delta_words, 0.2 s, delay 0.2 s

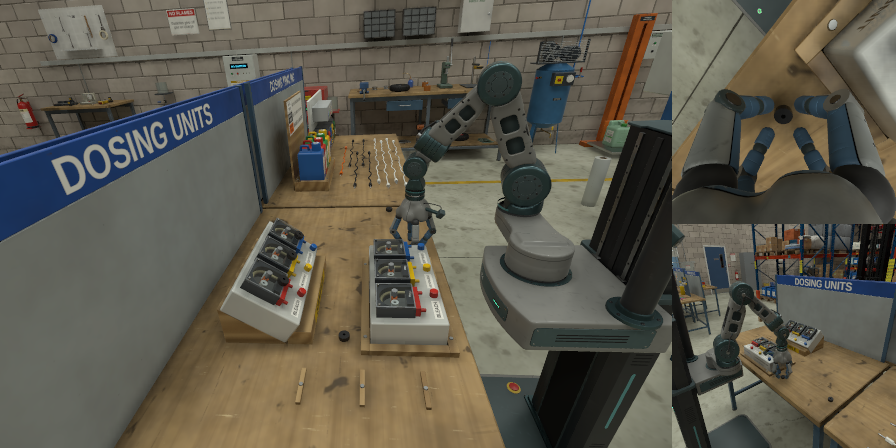R 221 579 956, 0 100 0, -100 0 8, 44, tips 0 -31 158, 31 0 158, 0 32 157, -32 0 157. Base. Camera 612, -2 46 89, 100 5 0

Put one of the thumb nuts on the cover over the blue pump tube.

R down 12 tipaway 0 close 16t500510500i491500500m500492500r508500500 B500500500
